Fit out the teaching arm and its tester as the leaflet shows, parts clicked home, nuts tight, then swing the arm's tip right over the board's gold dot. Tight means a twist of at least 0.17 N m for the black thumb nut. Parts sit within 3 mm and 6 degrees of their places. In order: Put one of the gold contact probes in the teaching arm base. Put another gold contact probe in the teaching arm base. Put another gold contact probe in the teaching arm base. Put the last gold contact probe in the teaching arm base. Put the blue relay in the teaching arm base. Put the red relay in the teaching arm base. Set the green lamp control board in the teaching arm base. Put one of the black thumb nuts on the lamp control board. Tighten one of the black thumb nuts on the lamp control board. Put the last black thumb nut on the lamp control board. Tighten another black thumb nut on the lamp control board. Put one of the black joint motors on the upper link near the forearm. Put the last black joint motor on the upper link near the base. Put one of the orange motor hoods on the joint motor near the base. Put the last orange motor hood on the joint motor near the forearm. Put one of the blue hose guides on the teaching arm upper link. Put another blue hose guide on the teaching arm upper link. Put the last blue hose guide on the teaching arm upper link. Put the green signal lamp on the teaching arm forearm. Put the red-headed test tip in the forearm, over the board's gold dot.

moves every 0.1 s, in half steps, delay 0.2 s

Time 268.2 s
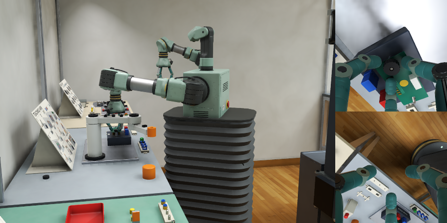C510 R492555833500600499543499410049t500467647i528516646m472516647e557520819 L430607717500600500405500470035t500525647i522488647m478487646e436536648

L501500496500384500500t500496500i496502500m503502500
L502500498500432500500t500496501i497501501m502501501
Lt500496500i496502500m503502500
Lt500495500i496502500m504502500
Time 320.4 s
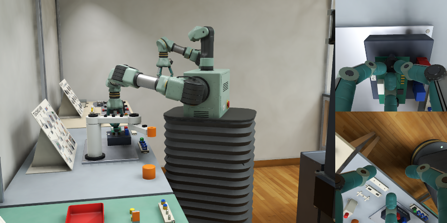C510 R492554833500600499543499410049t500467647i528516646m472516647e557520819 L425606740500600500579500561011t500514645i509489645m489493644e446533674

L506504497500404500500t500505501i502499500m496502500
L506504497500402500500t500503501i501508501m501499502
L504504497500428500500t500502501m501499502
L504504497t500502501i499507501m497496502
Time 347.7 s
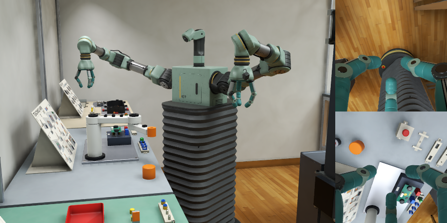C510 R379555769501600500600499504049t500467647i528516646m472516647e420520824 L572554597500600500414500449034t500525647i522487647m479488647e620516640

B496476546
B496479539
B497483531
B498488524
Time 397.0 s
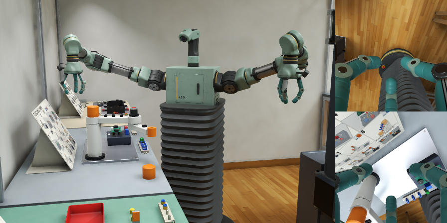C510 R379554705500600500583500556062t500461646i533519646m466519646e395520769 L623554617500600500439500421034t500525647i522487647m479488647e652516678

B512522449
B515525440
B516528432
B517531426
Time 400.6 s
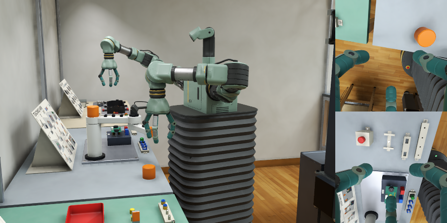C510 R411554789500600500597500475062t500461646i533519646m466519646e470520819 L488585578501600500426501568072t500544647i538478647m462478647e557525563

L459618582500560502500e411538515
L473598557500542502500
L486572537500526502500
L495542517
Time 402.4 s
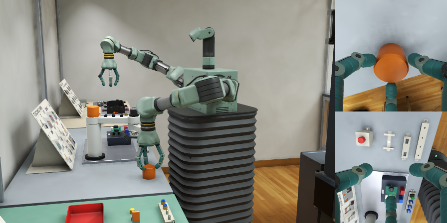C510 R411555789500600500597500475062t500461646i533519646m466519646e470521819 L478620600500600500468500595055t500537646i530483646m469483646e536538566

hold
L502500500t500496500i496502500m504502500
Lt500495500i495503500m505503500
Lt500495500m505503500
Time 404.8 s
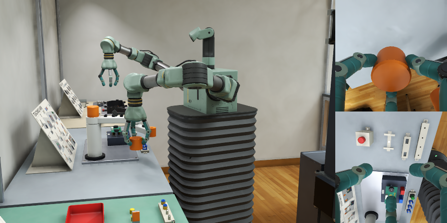C510 R411555789500600500597500475062t500461646i533519646m466519646e470521819 L464593613500600500472500596047t500531646i527485646m472485646e524525574

L465368614500508500500
L476372622502508500500
L490380632502508500500
L505392635502508500500
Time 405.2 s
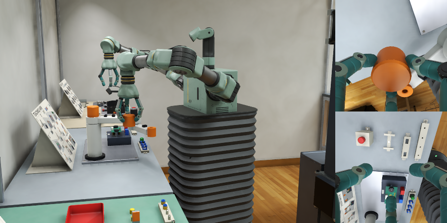C510 R411555789500600500597500475062t500461646i533519646m466519646e470521819 L456572629500600499476501597047t500531646i527485646m472485646e514512586

L518422629500508500500
L528454615
L526490583500506500500
L521514549
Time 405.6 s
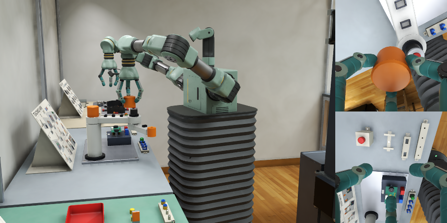C510 R411555789500600500597500475062t500461646i533519646m466519647e470520819 L456557650500600500480500598047t500531646i527485646m472485646e507501600

L512520522
Li472514487m528514487
hold
hold
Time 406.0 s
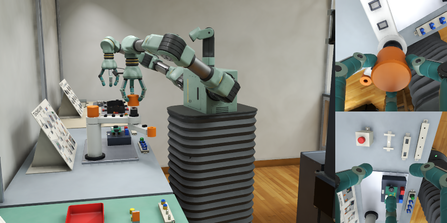C510 R411555789500600500597500475062t500461646i533519646m466519646e470520819 L459558659501600500482501598047t500531646i527485646m472485646e504500604

hold
hold
hold
hold
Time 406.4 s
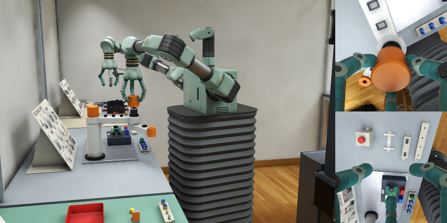C510 R411555789500600500597500475062t500461646i533519646m466519646e470520819 L459559659501600500482500598047t500531646i527484646m473484646e504500604

L504498497
L503498495
hold
hold
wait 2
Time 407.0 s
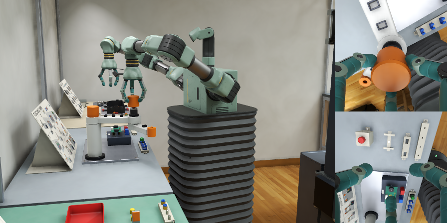C510 R411555789500600500597500475062t500461646i533519646m466519646e470520819 L459559659501600500482500598047t500531646i527484646m473484646e504500604

L506506501500500502500
L507516503
L507534503
L506548501
L504548499
L504540499
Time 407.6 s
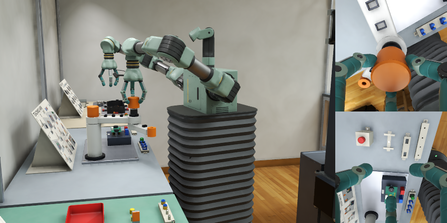C510 R411555789500600500597500475062t500461646i533519646m466519646e470520819 L459561659500600500482500598047t500531646i527484646m473484646e503502604

L504526499
L504518499
L504510499
hold
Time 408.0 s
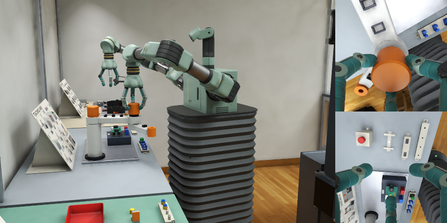C510 R411555789500600500597500475062t500461646i533519646m466519646e470520819 L459568659500600500482500598047t500531646i527484646m473484646e501506602

hold
hold
hold
L504506497
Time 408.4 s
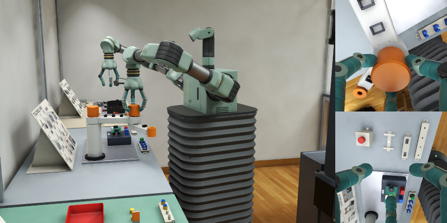C510 R411555789500600500597500475062t500461646i533519646m466519646e470520819 L459570659500600500482500598047t500531646i527484646m473484646e501507602

L504516497
L504522497
L504526499
L504526497
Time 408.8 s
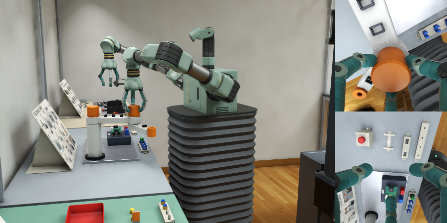C510 R411555789500600500597500475062t500461646i533519646m466519646e470520819 L459570659500600500482500598047t500531646i527484646m473484646e501507602

L504524497i473516487m527516487
L504516497
L504508497500500498500
L504500497
L504494497
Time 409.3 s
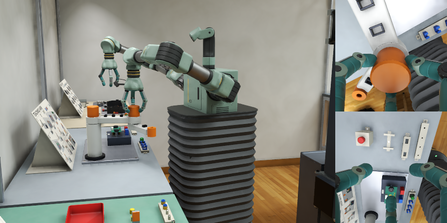C510 R411554789500600500597500475062t500461646i533519646m466519646e470520819 L459571659499600500482500598047t500531645i528484646m473484646e501508602

L504494499
hold
hold
hold
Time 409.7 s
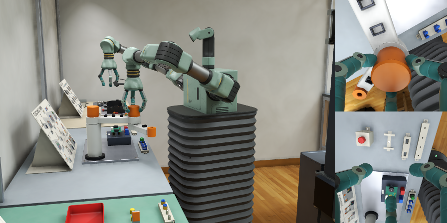C510 R411555789500600500597500475062t500461646i533519646m466519646e470520819 L459571659500600500482500598047t500531646i528485646m473485646e501507602

hold
L506494499
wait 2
R512504486500492500500t500508500i493496500m507496500 Lt500489497i485508495m514508495
R523512470500482500500t500512500i490494500m510494500 Lt500499500i499500500m501500500
R540530438500464500500t500512500i490494500m510494500 L506496501t500501500i501499500m499499500
R556544411500448500500t500502500i499499500m501499500 L504496501t500502500i502499500m498499500
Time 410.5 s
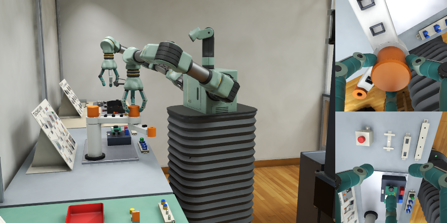C510 R412555788500600500597500476054t500465646i530517647m469518647e470521819 L459570659500600500482500598048t500532646i528484647m473484646e501507602

R570560387500434500500t500506498i492495497m508495497 L504488499t500503500i502499500m497499500
R578568373500426500500t500503500i497499500m503498500 L504476499t500505500i503498500m495498500
R582574364498422500500i497498501m503498501 L504456497t500504500i503498499
R586576362498420500500t500501500i498499500m502499500 L503444495500498500500m497498500
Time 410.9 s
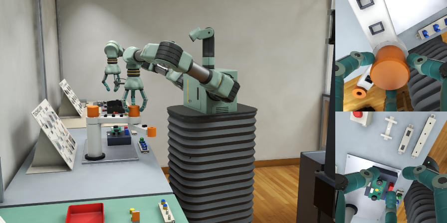C510 R419562775500600501600500504035t500474646i522512645m478513645e469524820 L459570659500600500482500598055t500535646i532482647m470483647e501507602

R586576360498418500500t500510496i486492494m514493494 L510442478500492500500t500501500i501499500
R586576360498418498500t500503499i495498498m505498498 L521448456500482500500
R586578360498418498500t500507498i490495496m510494496e435504428 L538458414500468502500
R588578359498418498500t500495503i507504504m493504504e428506413 L552464378500456502500
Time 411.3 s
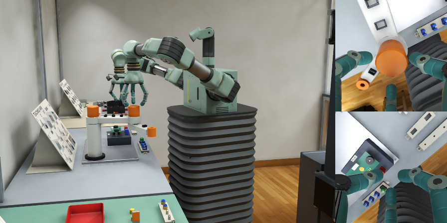C510 R432575754499600501589500546019t500481644i514508644m485509644e464527816 L460562658500600500480500598062t500538646i534481646m466481647e503503603

R588580359498418498500 L564470351500444500500
R588580359498420498500t500495502i508504503 L570474338500440500500
R586582362498420498500 L573480335500436498500
R584584362498420498500 L573482333500436500500e629512421
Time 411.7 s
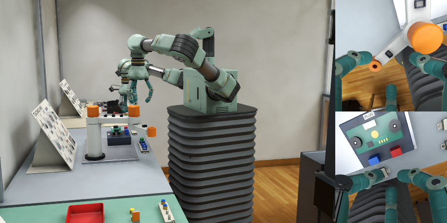C510 R445587732500600501561500579027t500478646i518510646m482511646e453528803 L467556640499600500458500591062t500538646i534480647m466481647e515501592

R582586364498420498500 L573484333500436500500
R583586366498420500500 L573486333500436500500
R578586373498426500500 L575488333500436498500
R572582386498432500500 L573490333500436498500
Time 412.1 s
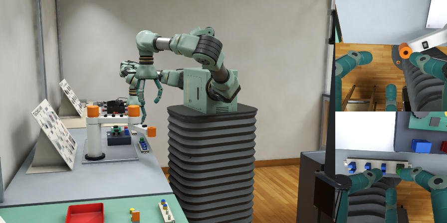C510 R457601710500600501522499598030t500477646i520511646m480512647e441532781 L478554613499600500429499571062t500538646i534480647m466481647e536502578

R554570414498448498500 L573492333500436498500
R537554445498466498500 L571492334498436498500
R520532472498482500500 L572494336498436498500
R510516490498492500500 L572496338498436498500
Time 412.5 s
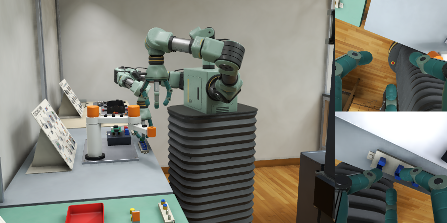C510 R467613693500600501487499599030t500477646i520511646m480512647e436539755 L489553586499600501409499542062t500538646i534481647m466481647e555507570

L569498344498438498500
L564502353498444498500e534530488
L551506384498456498500e519524491
L537510417498468498500
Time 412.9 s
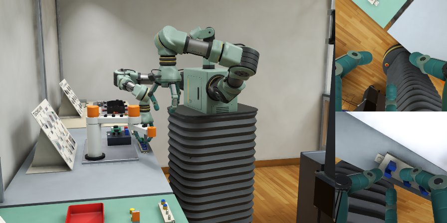C510 R469616690500600500482500598030t500477646i520511646m480512647e436542750 L500553561500600501400499509062t500538646i534481647m466481647e567512567

L521508454
L511502480
L505498495498496500500
hold
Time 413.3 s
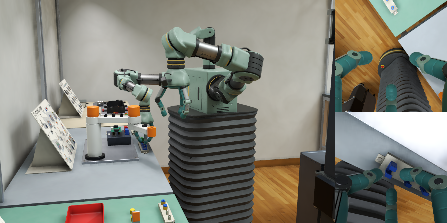C510 R469617690500600500482500598030t500477646i520511646m480512647e436543750 L505554547500600501400500492062t500538646i534481647m466481647e570516566

hold
L500496502
hold
hold
hold
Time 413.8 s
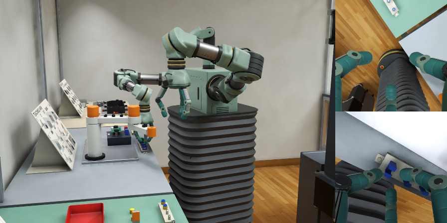C510 R469617690500600500482500598030t500477646i520511646m480512647e436543750 L506555547500600500400500491062t500538646i534481647m466481647e571516566

R499498504
hold
hold
hold
R500512502t500503500i497499500m503498499
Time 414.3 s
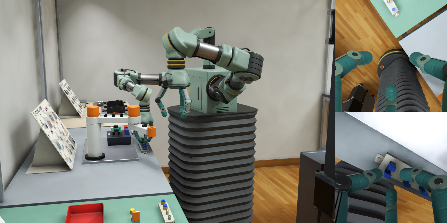C510 R469617691500600500482500598030t500477646i520511646m480512647e436543751 L505554547500600500400500491062t500538646i534481647m466481647e571516566

R498526502t500503499i496498499m505497498
R500538502t500503500i498499500m502498500
R500540502t500504499i495497498m505497498
R501530504t500500501i500500501m499500501
hold
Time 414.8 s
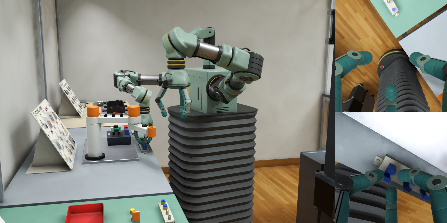C510 R468620690500600500482500598024t500480646i517510646m483510646e436545751 L505554547500600500400500491062t500538646i534481647m466481647e571516566

Ri502501501 L503496504
Rt500504500i497498500m503499500
R502498502t500505500i496497500m504498500
Rt500506500m505498500
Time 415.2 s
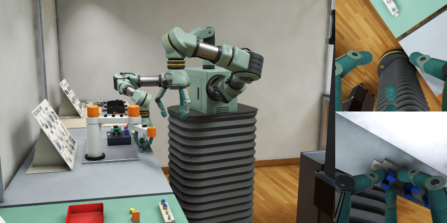C510 R468624691500600500482500598023t500480647i517510647m483509647e436548750 L505554547500600500400500491062t500538646i534481647m466481647e571516566

Rt500505500i496498500m504498500
Rt500501499i498499499m501499499
Rt500505497i492496496m506495496
Rt500510494i487492492m512492492
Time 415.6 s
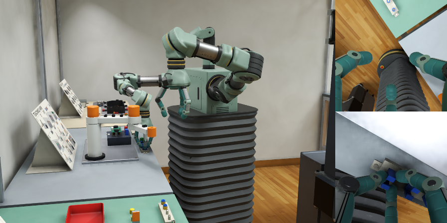C510 R468624691500600500482500598015t500485647i514508647m487508647e436548750 L505554547500600500400500491062t500538646i534481647m466481647e571516566

Rt500513493i484490490m515490490
Ri489491492m513491492
Ri490492493
Rm510492494
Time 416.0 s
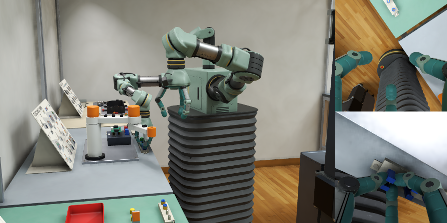C510 R468624691500600500482500598005t500488645i507507644m492507644e436548750 L505554547500600500400500491062t500538646i534481647m466481647e571516566

hold
hold
R500492502
R500484502
R500472502
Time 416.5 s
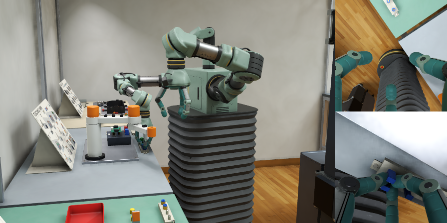C510 R469624691500600500482500598003t500489645i505506643m492507644e436548750 L505554547500600500400500491062t500538646i534481647m466481647e571516566

R498460500
R488442502498508502500
R472424505498522502500
R448398503495544507500
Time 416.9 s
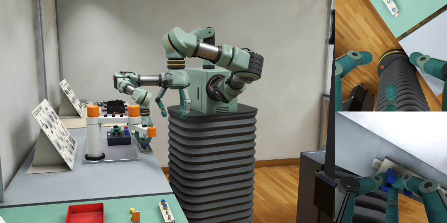C510 R468621691500600500482500598003t500489645i505506643m492507644e436545750 L506554547500600500400500491062t500538646i534481647m466481647e571516566

R423378499493568509500
R407364487490590510500
R402358472486606511500
R405358453482618511500
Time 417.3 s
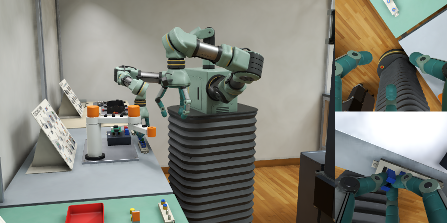C510 R461607690497600498500502600003t500489645i505506643m492507644e436537755 L506554547500600500400500491062t500538646i534481647m466481647e571516566

R414358435478626512500
R427364415473632511500
R442374396469636509500
R464400386466626506500
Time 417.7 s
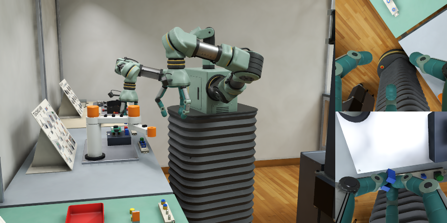C510 R446585684489599494557511581003t500489645i505506643m492507644e438526756 L505554547500600500400500491062t500538646i534481647m466481647e571516566

R481430388468612505500
R495468412476580504500
R502496441484552503500
R503508471490526502500
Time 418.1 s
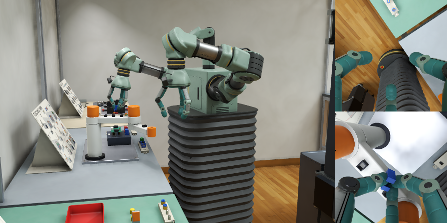C510 R438568667479597489594523524003t500489645i505506643m492507644e441519743 L506555547500600500400500491062t500538646i534481647m466481647e571516566

hold
hold
hold
hold
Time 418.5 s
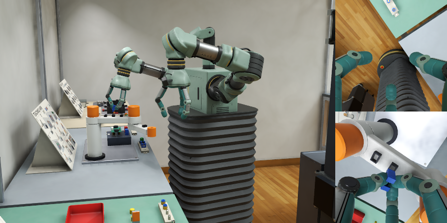C510 R438568659475596488597525500003t500489645i505506643m492507644e442520736 L505554547500600500400500491062t500538646i534481647m466481647e571516566

hold
R501504504495502497500
R501510504492502491500
R499514506492502491500
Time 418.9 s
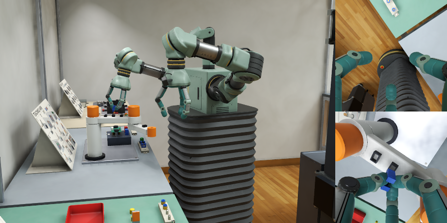C510 R438568659475596487597525500003t500489645i505506643m492507644e441520736 L505554547500600500400500491062t500538646i534481647m466481647e571516566

R501512504
R501508504
R503504504
hold
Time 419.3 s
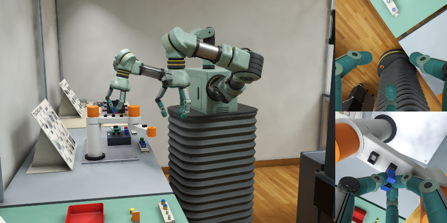C510 R438570659479596484598521498003t500489645i505506643m492507644e440523737 L505554547500600500400500491062t500538646i534481647m466481647e571516566

R505500505
R505498507
R505498507500500498500
R503498506503500493500
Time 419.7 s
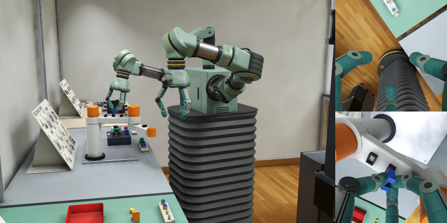C510 R438571659479596484598521498003t500489645i505506643m492507644e440524738 L506554547500600500400500491062t500538646i534481647m466481647e571516566

R501500504506500487500
R496500501511500480500
R494502499515500471500
R491502497517500467500
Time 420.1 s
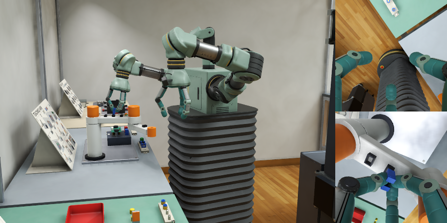C510 R438571660481597485598519498003t500488645i505505643m493506644e440524738 L505554547500600500400500491062t500538646i534481647m466481647e571516566

R489502496516500465500
R493500497512500474500
hold
hold
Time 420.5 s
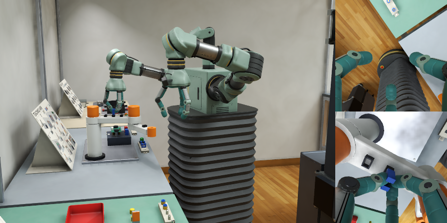C510 R437572659497600494600503499003t500488645i505505643m493506644e441523733 L505554547500600500400500491062t500538646i534481647m466481647e571516566

hold
hold
hold
R501506504
